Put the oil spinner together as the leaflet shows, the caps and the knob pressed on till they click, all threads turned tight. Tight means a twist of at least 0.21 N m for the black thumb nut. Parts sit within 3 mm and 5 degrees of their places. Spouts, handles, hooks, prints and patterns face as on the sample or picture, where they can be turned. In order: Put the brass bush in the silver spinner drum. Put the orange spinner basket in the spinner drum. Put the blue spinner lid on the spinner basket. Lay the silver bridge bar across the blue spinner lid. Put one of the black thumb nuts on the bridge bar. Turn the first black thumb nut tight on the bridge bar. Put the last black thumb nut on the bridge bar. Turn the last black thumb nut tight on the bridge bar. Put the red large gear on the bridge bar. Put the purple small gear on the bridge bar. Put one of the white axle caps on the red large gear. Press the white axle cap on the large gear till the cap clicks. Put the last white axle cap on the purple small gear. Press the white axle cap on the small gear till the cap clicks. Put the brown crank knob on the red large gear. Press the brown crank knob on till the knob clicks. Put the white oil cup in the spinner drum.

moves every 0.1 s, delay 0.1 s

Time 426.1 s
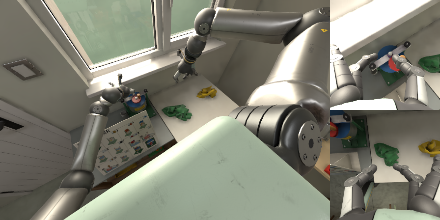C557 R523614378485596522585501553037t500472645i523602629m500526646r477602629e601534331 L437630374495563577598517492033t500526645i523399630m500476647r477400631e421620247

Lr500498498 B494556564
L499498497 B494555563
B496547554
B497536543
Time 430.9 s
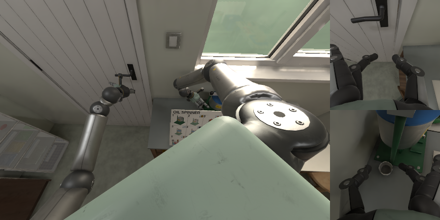C557 R577687396571567523531500405064t500459645i523602629m500540646r477602629e555577348 L439630375496563577598516492033t500526645i523399630m500476647r477397629e423620246

R507524501
R502513499
R500503498500500500500
hold
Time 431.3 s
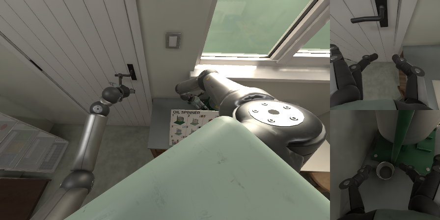C557 R580696397571567523531500405064t500459645i523602629m500540646r477602629e551587345 L439630375496563577598516492033t500526645i523399630m500476647r477397629e423620246

hold
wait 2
R499498499
R499497499
hold
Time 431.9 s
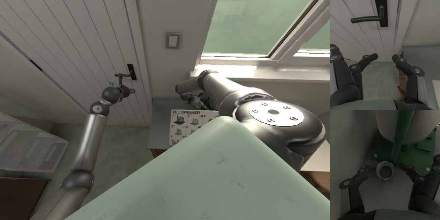C557 R580696397571567523531500405064t500459645i523602629m500540646r477602629e551587345 L439630375496563577598516492033t500526645i523399630m500476647r477397629e423620246

hold
hold
R499502498
R498505497
R498508497
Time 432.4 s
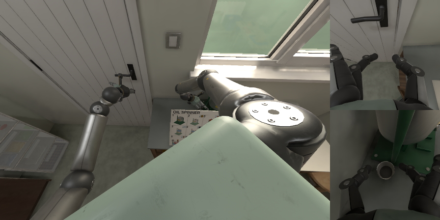C557 R579697397571567523531500405064t500459645i523602629m500540646r477602629e550588344 L439630375496563577598516492033t500526645i523399630m500476647r477397629e422620246

R499510498
R500510499e493517491
R501509498
R500506498
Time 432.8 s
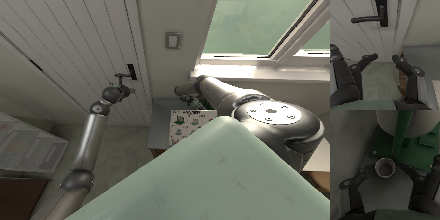C557 R579701397571567523531500405064t500459645i523602629m500540646r477602629e548594341 L439630375496563577598516492033t500526645i523399630m500476647r477397629e423620246

R499501498
hold
hold
Rt500502500m500498500
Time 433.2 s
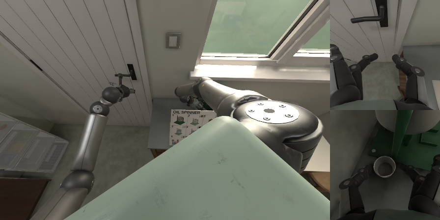C557 R579703397571567523531500405064t500459645i523602629m500540646r477602629e547595341 L439630375496563577598516492033t500526645i523399630m500476647r477397629e423620246

Rt500505500m500495500
Rt500509500m500491500
Rt500510500m500489500
Rt500503499i500499501m500495499r500499501
Rt500501500i500501500m500499500r500500499
